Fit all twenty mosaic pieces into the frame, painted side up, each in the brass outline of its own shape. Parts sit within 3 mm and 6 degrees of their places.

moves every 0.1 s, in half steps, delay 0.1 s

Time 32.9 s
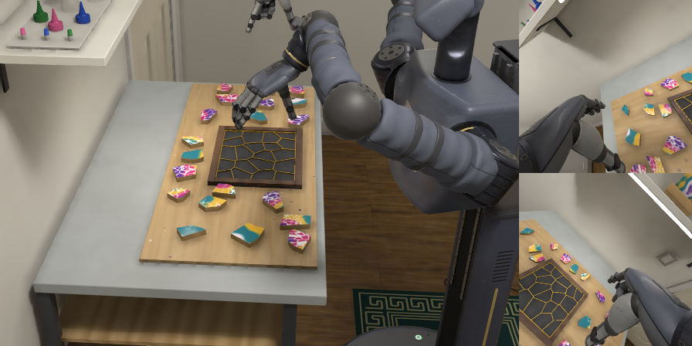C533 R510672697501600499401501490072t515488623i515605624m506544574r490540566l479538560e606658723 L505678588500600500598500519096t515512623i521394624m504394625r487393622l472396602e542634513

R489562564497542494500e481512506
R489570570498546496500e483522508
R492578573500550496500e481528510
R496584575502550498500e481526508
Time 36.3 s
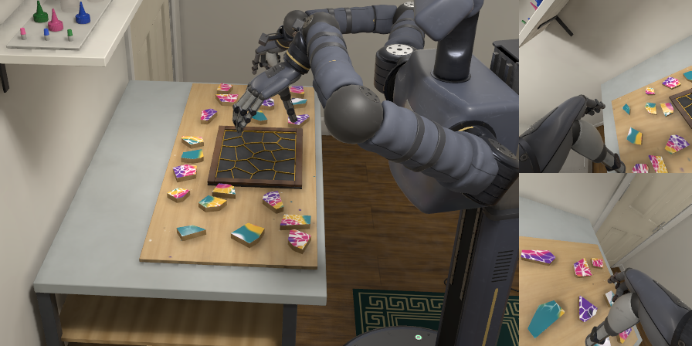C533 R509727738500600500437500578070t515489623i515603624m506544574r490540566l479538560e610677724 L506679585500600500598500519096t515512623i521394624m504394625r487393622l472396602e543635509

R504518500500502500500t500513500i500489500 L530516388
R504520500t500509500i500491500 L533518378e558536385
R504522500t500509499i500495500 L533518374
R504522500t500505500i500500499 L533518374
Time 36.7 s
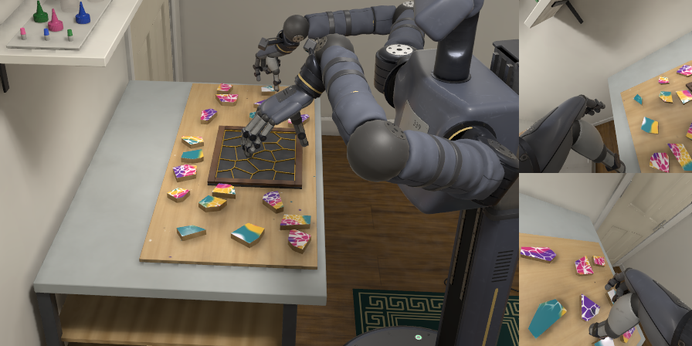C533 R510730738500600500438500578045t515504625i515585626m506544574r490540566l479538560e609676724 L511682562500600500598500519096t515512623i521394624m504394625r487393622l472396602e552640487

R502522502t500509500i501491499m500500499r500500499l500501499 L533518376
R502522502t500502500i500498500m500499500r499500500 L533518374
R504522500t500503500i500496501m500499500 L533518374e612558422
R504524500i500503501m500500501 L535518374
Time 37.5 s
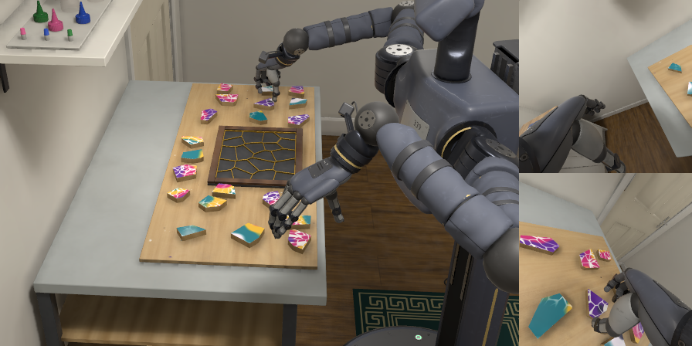C533 R510740738500600500438500578034t515513625i515581626m506544574r490540566l479539559e608676725 L524690508500600500598500519096t515512623i521394624m504394625r487393622l472396602e600665453

R502512500 L530516386
L528514403
L521510431
L512506459
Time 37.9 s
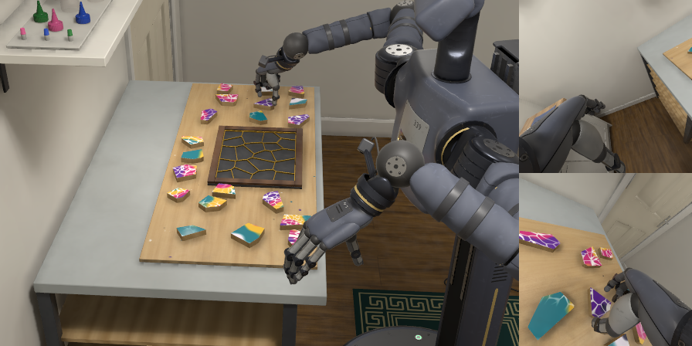C533 R510743738500600500438500578034t515513625i515581625m506544574r490540566l479539559e607676725 L529693483500600501598500519096t515512623i521394624m504394625r487393622l472396602e622675452

L504504483
L504502496
hold
hold
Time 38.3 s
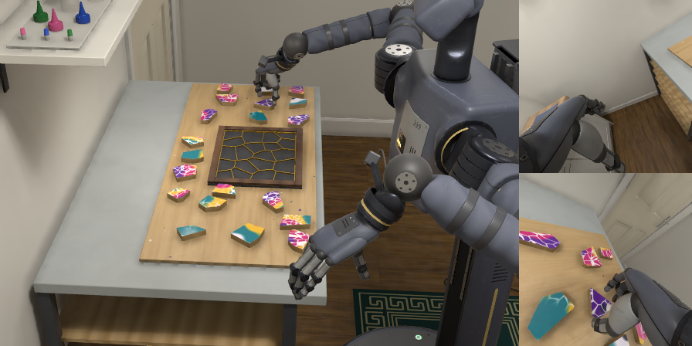C533 R510743738500600500438500578034t515513625i515581625m506544574r490540566l479539559e607676725 L531694478500600500598500519096t515512623i521394624m504394625r487393622l472396602e626677453

hold
hold
hold
L504502502
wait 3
R506504499
R508506499498500502500
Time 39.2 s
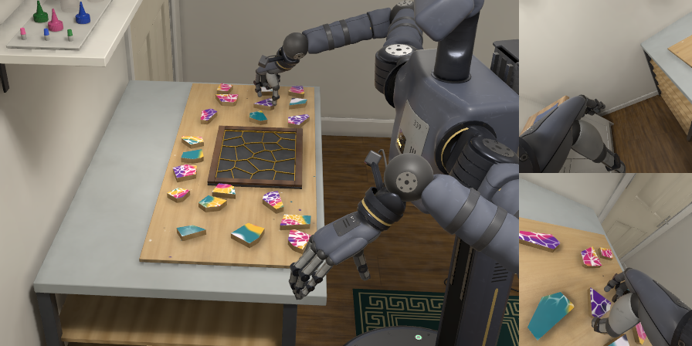C533 R510743738500600500438500578034t515513625i515581625m506544574r490540566l479539559e607676725 L531694478500600500598500519096t515512623i521394624m504394625r487393622l472396602e626677453

R506512499
R504516500t500504500i500496500
R502518500t500505500i500495500
R502516500t500505500i500495500
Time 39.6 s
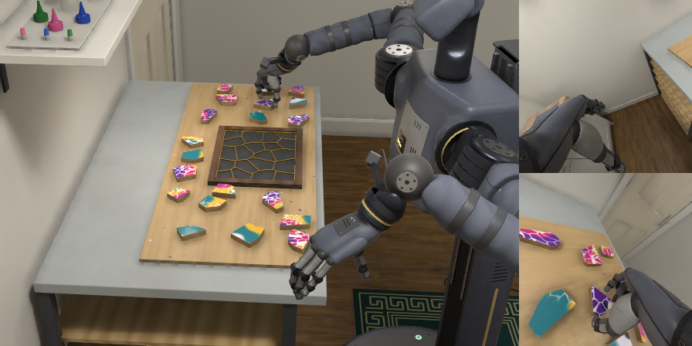C533 R511745738499600499438500578033t515514625i515580625m506544574r490540566l479539559e608676725 L531694478500600500598500519096t515512623i521394624m504394625r487393622l472396602e626677453

R502510500t500504500i500495500
Rt500504500i500495500
Rt500500499i500499500
R502498500t500504499i500496499m500500499r500500499
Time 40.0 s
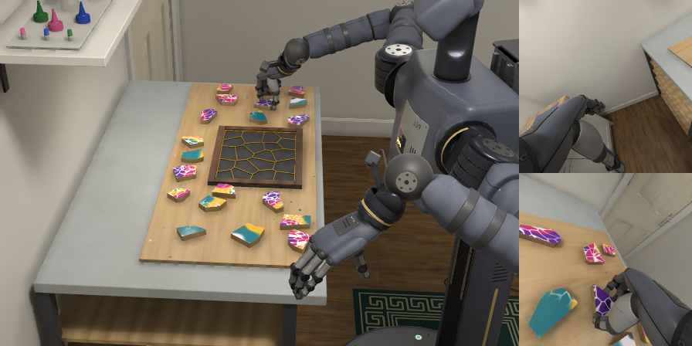C533 R511747738499600499438500578026t515518625i515575626m506544574r490540566l479539559e607676725 L531694478500600500598500519096t515512623i521394624m504394625r487393622l472396602e626677453

R502486500t500509498i500491498m500500497r500500497l500500498
R502472498500498500500t501512498i501489498l501500497e488506503
R503464488500488500500m500500497r500500497 L504500500
R503466472500474500500t501512498i502489498m500500497r500500497l501501498
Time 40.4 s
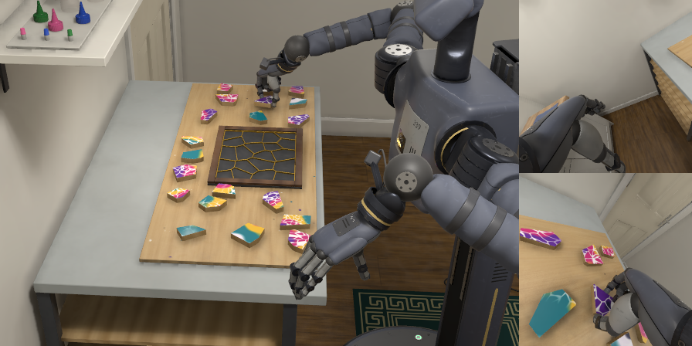C533 R510744738500600499437500578025t515519624i515574625m506544572r491540564l479539557e608676724 L531694478500600500598500519096t515512623i521394624m504394625r487393622l472396602e626677453

R502476445500454500500i501489498m500500497l500500498
R500486420500434500500m500500497r500500497l500500498
R500494401500418500500m500500497l500500498e500494500
R501500393500410500500m500500497r500500497l500501498e490492503
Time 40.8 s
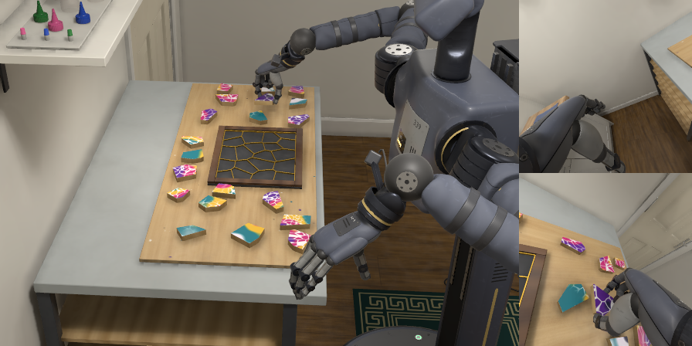C533 R510738726500600500416500554025t515519624i515574625m506544568r491540561l479540555e613674723 L531694478500600500598500519096t515512623i521394624m504394625r487393622l472396602e626676453

R501502391498406500500e471490507
R498502390498406500500m500500497r499501498l500501498e457494513
R498502388498406500500e441508516
R498502388498404500500e423514518
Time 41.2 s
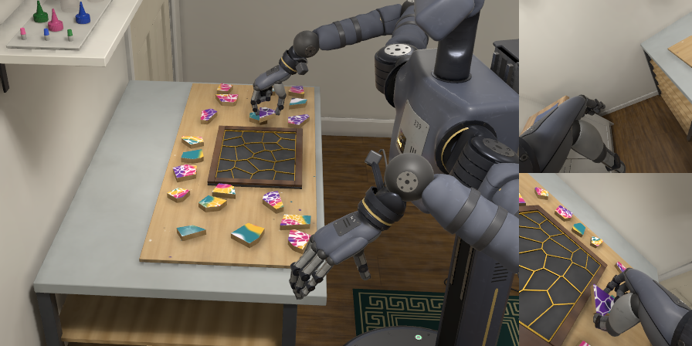C533 R509738703500600500401500490025t515519624i515574625m506544565r490540558l479541553e613672723 L531694478500600500598500519096t515512623i521394624m504394625r487393622l472396602e626676453

R500504387498404500500m500501499r500501499l500501499e405520518
R500506389498406500500e395524517
R499508400498414500500
R499512414498426498500r500502499
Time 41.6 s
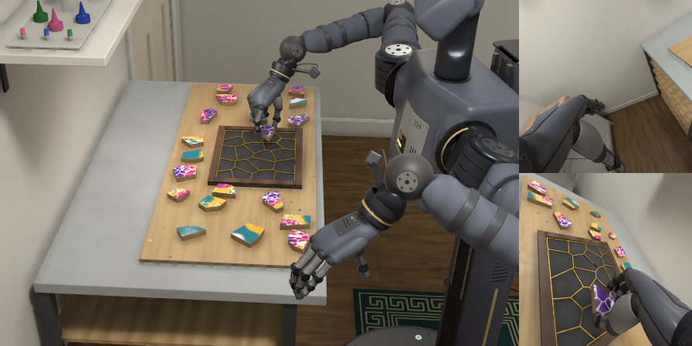C533 R509738679500600500431500428025t515519624i515574625m506545563r490541556l478542551e599676726 L531694478500600500598500519096t515512623i521394624m504394625r487393622l472396602e626677453

R501516438500448498500
R502514462500468500500
R504508483498486500500
R504504496498496500500
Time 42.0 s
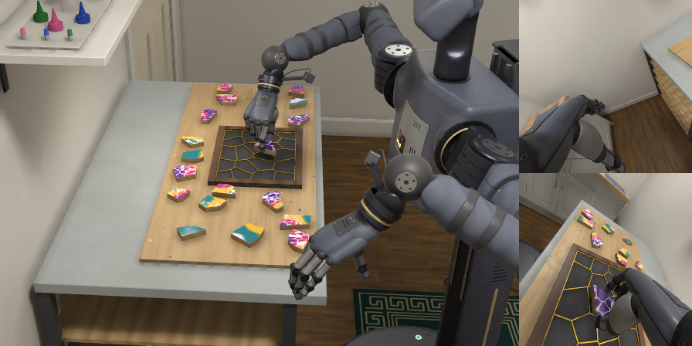C533 R508741665501600500465501406025t515519624i515574625m506545563r490543556l478542551e584677727 L531694478500600500598500519096t515512623i521394624m504394625r487393622l472396602e626677453

R502502502
hold
hold
hold
R500504502
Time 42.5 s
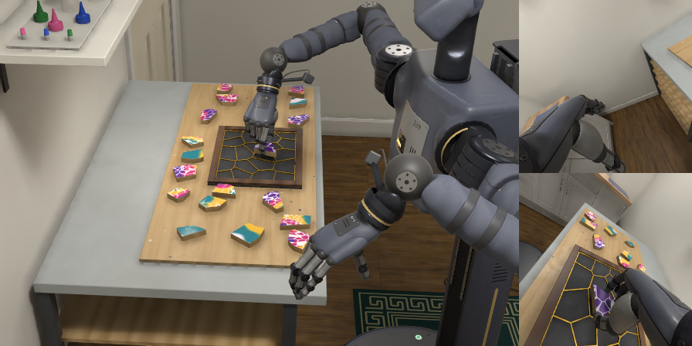C533 R508741665501600500467500406025t515519624i515574625m506545563r490543556l478542551e583677727 L531694478500600500598500519096t515512623i521394624m504394625r487393622l472396602e626677453

R498506502
R498510500
R500514500
R502514500
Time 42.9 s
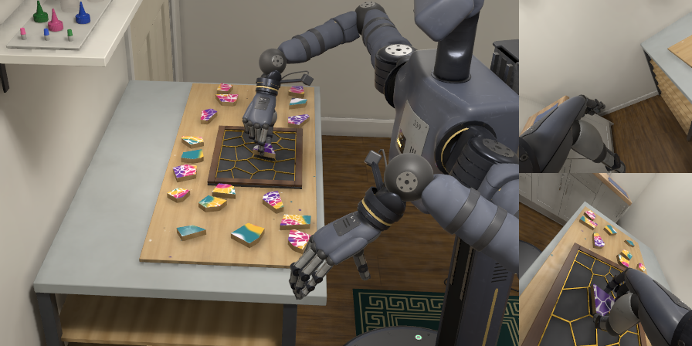C533 R507742665501600500467500406025t515519624i515574625m506545563r490543556l478542551e582677727 L531694478500600500598500519096t515512623i521394624m504394625r487393622l472396602e626677453

R504512502t500508499i501492499
R504510502t500503500i500497500
R502508500t500499500i500501500
R502504500t500498500i500502500
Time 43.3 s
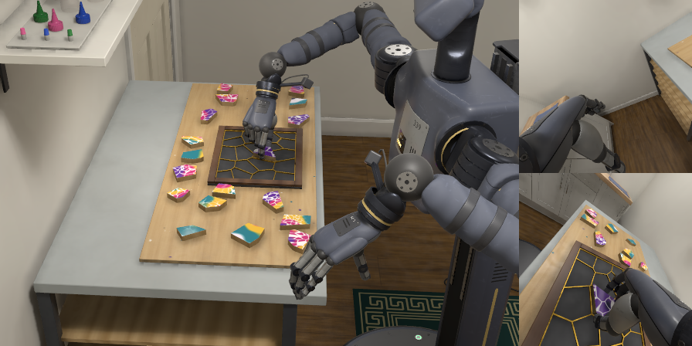C533 R507745665501600500467500406026t515518624i515575625m506545563r490543556l478542551e582677727 L531694478500600500598500519096t515512623i521394624m504394625r487393622l472396602e626677453

Rt500497500i500502500
Rt500498500
Ri500501500m500500501r500499501l500500501
Ri500502500m500499505r500498504l501498503
Rm500500506l501497504
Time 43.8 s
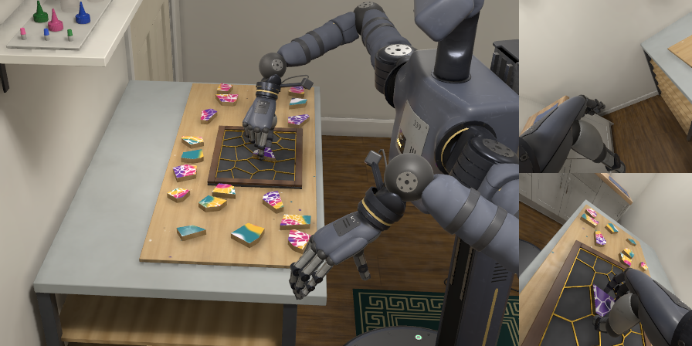C533 R507745665501600500467500406030t515516624i515577625m506545563r490543556l478542551e582677727 L531694478500600500598500519096t515512623i521394624m504394625r487393622l472396602e626677453

Rm500500506r500499507l500499504
R502492502m500500506r500499505l500499502
R502482504500502500500t500497500i500502500m500499505r500500504l500500502
R501476514500510500500r500500502l500500502
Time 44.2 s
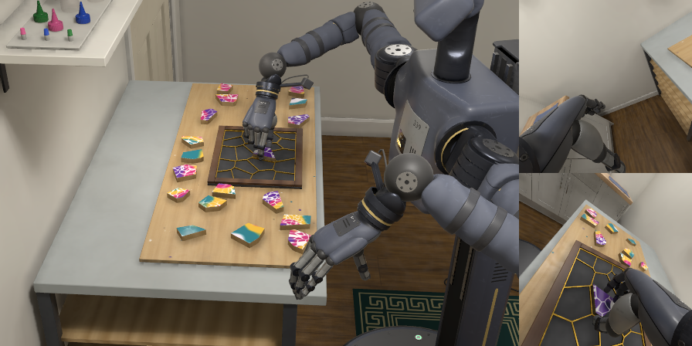C533 R507744665501600500467500406031t515516624i515578625m506544570r490540563l478540556e582677727 L531694478500600500598500519096t515512623i521394624m504394625r487393622l472396602e626677453

R499478532500520500500r500500502l500500502
R496484561500536500500m500500501
R495490587500552500500l501500502
R493496607500564500500e548498499
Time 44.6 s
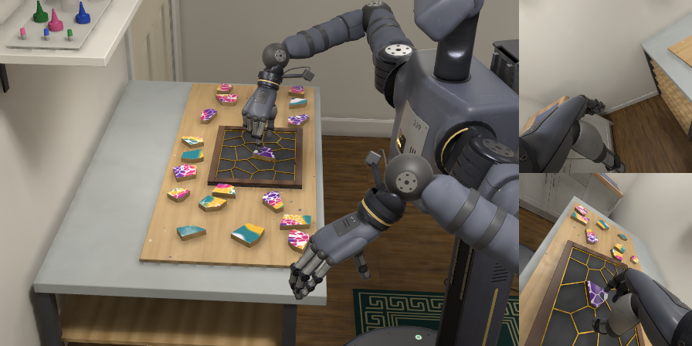C533 R507740672501600499453500412034t515513624i515580625m506544574r490540565l478539558e589676727 L531694478500600500598500519096t515512623i521394624m504394625r487393622l472396602e626677453

R490500618502570500500e544498497
R491504620502574502500e534494496
R490506618502574502500l500499500
R491510608502566502500
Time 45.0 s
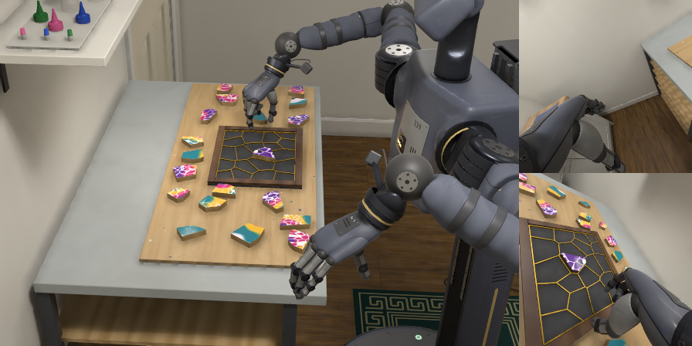C533 R505739696501600499416500446034t515513624i515580625m506544574r490540566l479540559e602675726 L531694478500600500598500519096t515512623i521394624m504394625r487393622l472396602e626676453

R494516593502556500500
R495518567500540500500
R498518540500524500500
R500512518502512502500
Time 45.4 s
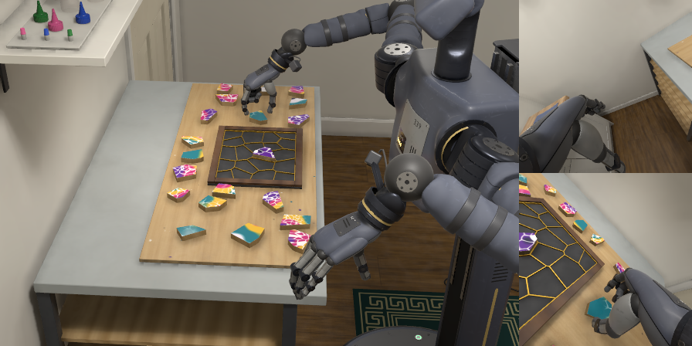C533 R503742716501600499401500485034t515513624i515580625m506544574r490540566l479539559e606672725 L531694478500600500598500519096t515512623i521394624m504394625r487393622l472396602e626676453

hold
hold
hold
R502510500
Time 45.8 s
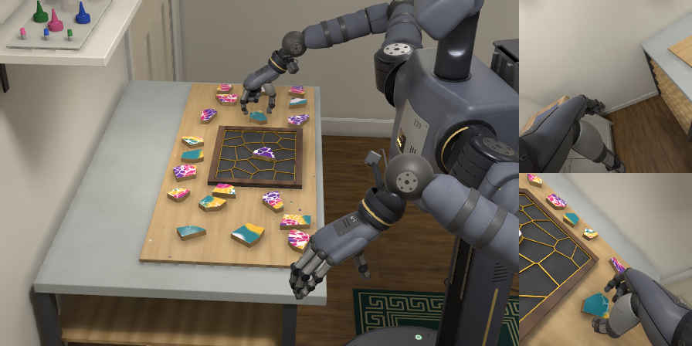C533 R503743718500600500400500490034t515513624i515580625m506544574r490540566l479539559e606672725 L531694478500600500598500519096t515512623i521394624m504394625r487393622l472396602e626676453

R502516500500498498500t500505500i500496500
R500518500i500495500
R500516500t500505500i500495500
R502510500t500504500i500495500
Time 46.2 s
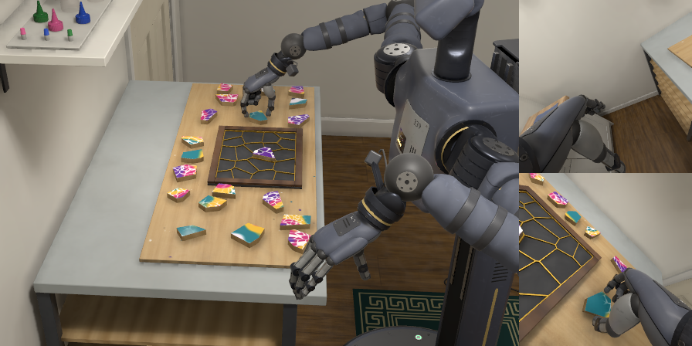C533 R502745718501600500401501489029t515516624i515577625m506544574r490540566l479539559e604672725 L531694478500600500598500519096t515512623i521394624m504394625r487393622l472396602e626676453

Ri500495500
Rt500501500i500498500
R504500502t501505499i501495499m500500499r500500499l500501499
R504486502t501510498i501490498m500500497r500500497l501500497
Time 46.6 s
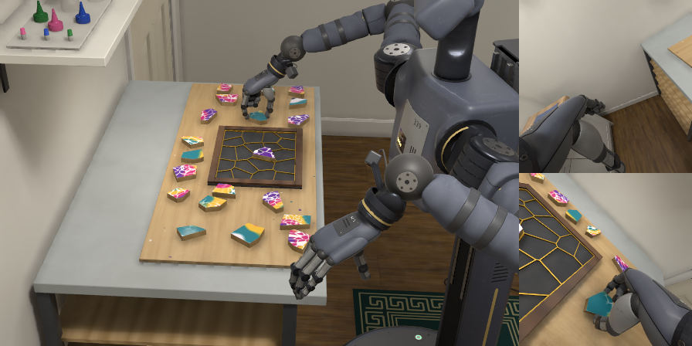C533 R502747717501600500401501489026t515518624i515575626m506544574r490540566l479539559e604672725 L531694478500600500598500519096t515512623i521394624m504394625r487393622l472396602e626676453

R502472500500498500500t501511498i501489498e492508503
R504464496498490502500t501512498i501489498m500500497r500500497l501500497 Le479498496
R505466491498476502500m500500497r500500497e484510502
R508476483500454500500t500511499m500500497l500500498e474508505
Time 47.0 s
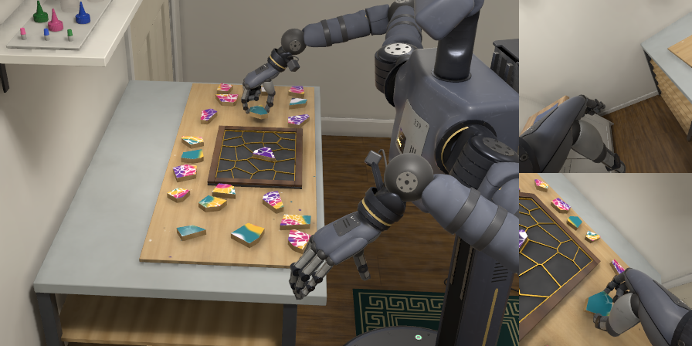C533 R503741717500600500401500484024t515519624i515574625m506544571r491540562l479539556e606674725 L531694478500600500598500519096t515512623i521394624m504394625r487393622l472396602e626676453

R510486477500436498500m500500497r500500497l500500498e465518508
R511494471500422500500
R513500468500414500500m500500497r500501497l500501498
R515502466500410500500
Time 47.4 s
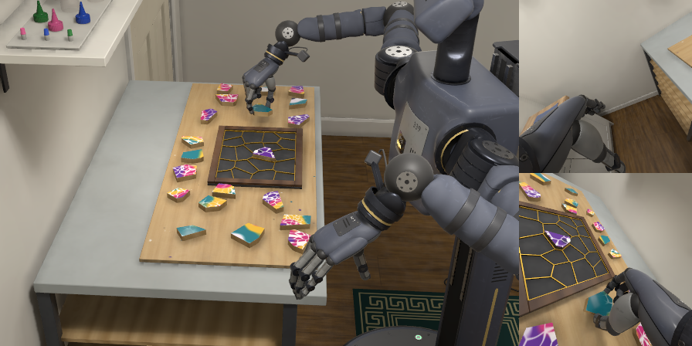C533 R504738711501600500420500439024t515519624i515574625m506544567r491540559l479539554e603677726 L531694478500600500598500519096t515512623i521394624m504394625r487393622l472396602e626677453

R514502464500410500500t501511498m500500497l500501498
R514502464500410500500m500501497r499501499
R515502466500410500500
R513502466500410500500
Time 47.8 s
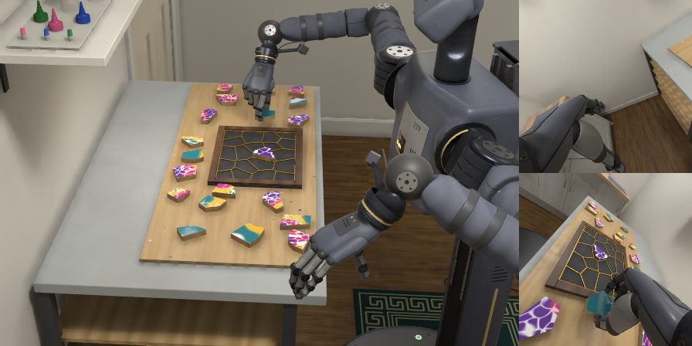C533 R507738704500600500475501403025t515519624i515574625m506544563r490541557l479540552e591679727 L531694478500600500598500519096t515512623i521394624m504394625r487393622l472396602e626677453

R513502466500410500500i501488498r500501499l500501499
R515502466500410500500
R515502466500410500500
R514502464500412498500
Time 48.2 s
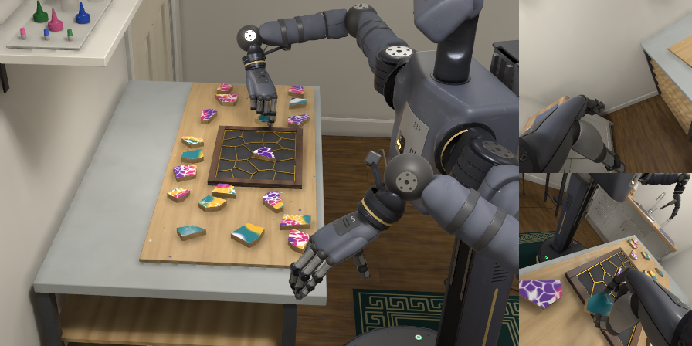C533 R509738697500600500541500409025t515519624i515574625m506545563r490542556l478541551e577678726 L531694478500600500598500519096t515512623i521394624m504394625r487393622l472396602e626677453

R514504464500414498500e417496481
R513508468500420500500e428494482
R511514475500430500500e438498482
R510516483500452500500e450504485
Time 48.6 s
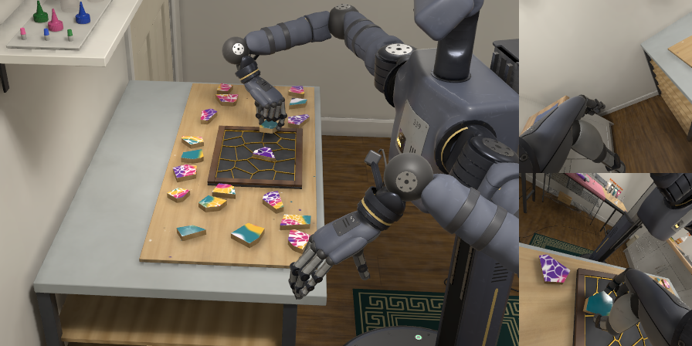C533 R512739689500600500586500449025t515519624i515573625m506545563r490542556l478541551e565678724 L531694478500600500598500519096t515512623i521394624m504394625r487393622l472396602e626676453

R507512489500472500500e463502488
R504508496500486500500e471502489
Re475502491
hold
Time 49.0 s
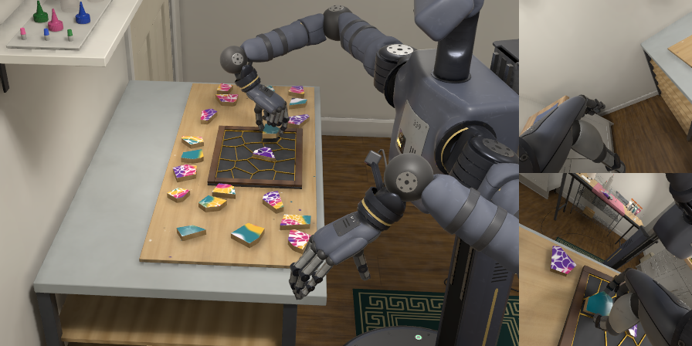C533 R512741687500600500595500468025t515519624i515573625m506545563r490542556l478541551e560678722 L531694478500600500598500519096t515512623i521394624m504394625r487393622l472396602e626677453

hold
R504506500500498500500
R504514500
R502516500500498500500
R502516500t500508499i501491499r500501500
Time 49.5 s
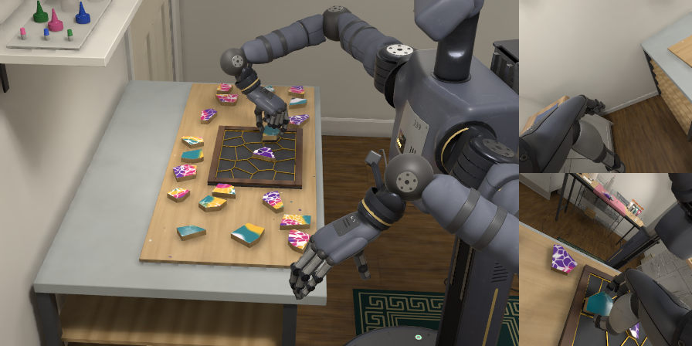C533 R512743687500600500595500468025t515519624i515573625m506545563r490542556l478541551e560678722 L531694478500600500598500519096t515512623i521394624m504394625r487393622l472396602e626677453

R502512500t500503500i500497500
R504508500t500499500i500501500r500499500
R504504500t500498500i500502500r500499500
Rt500497500i500503500
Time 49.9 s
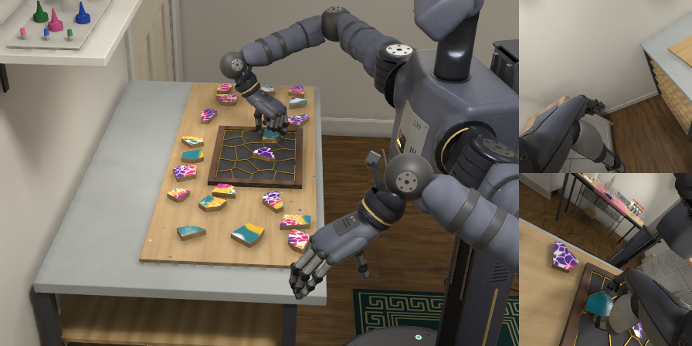C533 R512745687500600500595500469027t515518624i514575625m506545563r490542556l478541551e559679722 L531694478500600500598500519096t515512623i521394624m504394625r487393622l472396602e626677453

hold
Ri500502500m500500502r500500501l500499501
Rm500499506r500498503l500499503
Rr500499506l501498506
Rm500500506
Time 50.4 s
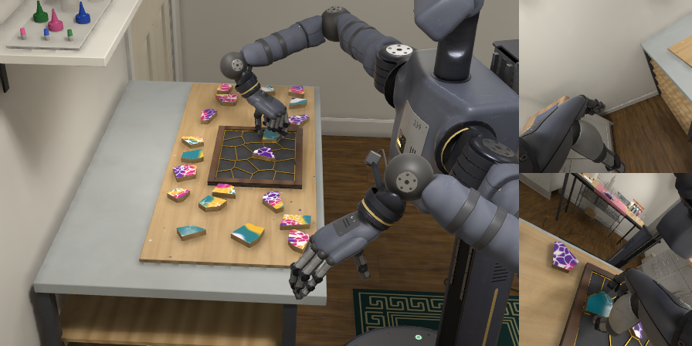C533 R512745687500600500595500469031t515515624i514578625m506544565r490541557l478541552e559679722 L531694478500600500598500519096t515512623i521394624m504394625r487393622l472396602e626677453

R502492502m500500506r500500503
R500482500t500497500i500504500r500500502l500500502
R491476489500506500500t500494500i500506500r500500502l500500502
R475478476500512500500m500500501
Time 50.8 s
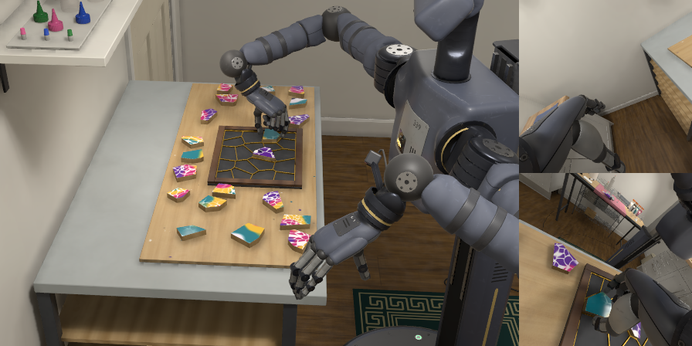C533 R512743687500600500595500469031t515515624i514579625m506544573r490540563l479539557e559678722 L531694478500600500598500519096t515512623i521394624m504394625r487393622l472396602e626677453

R449486459500522500500i501503500r500500502l500500502
R428492443500532500500r500500502e415494459
R412498429500538500500e406494448 Le481496496
R403500422500542502500e403498438
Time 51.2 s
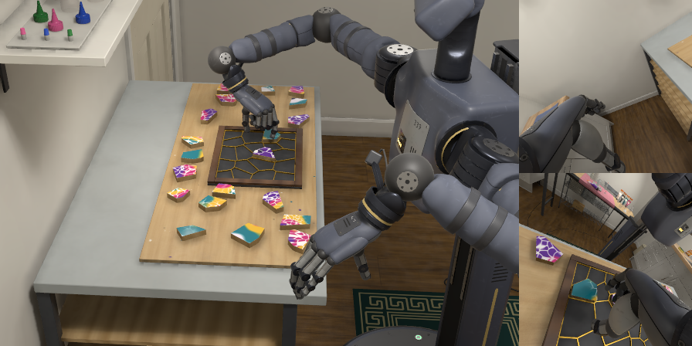C533 R502739679501600500589500454039t515509624i515584625m506544574r490540565l478539559e550678718 L531694478500600500598500519096t515512623i521394624m504394625r487393622l472396602e626676453

R401500418500544502500e406504429
R401500418500544502500e410504425
R401504420500544502500e417508420
R403506422500544502500e423512416
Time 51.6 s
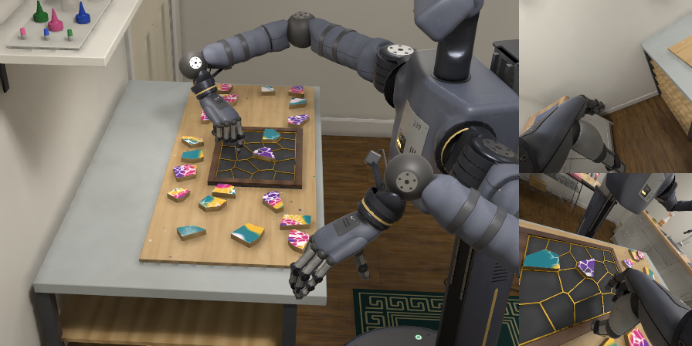C533 R480739662501600500570500429040t515509624i515584625m506544574r490541566l478539560e533677706 L531694478500600500598500519096t515512623i521394624m504394625r487393622l472396602e626677453

R412510427498540502500e426516413
R425516438498534502500e437518416
R449518455500526502500
R471518473500516502500
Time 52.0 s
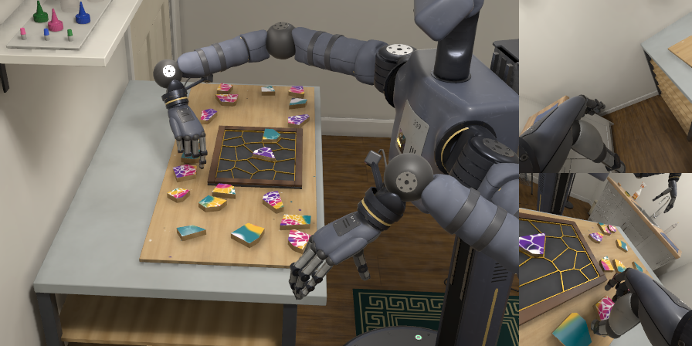C533 R460741647501600500547499412040t515509624i515584625m506544574r490541566l478539560e520679692 L531694478500600500598500519096t515512623i521394624m504394625r487393622l472396602e626676453

R489512489500508502500
hold
hold
hold
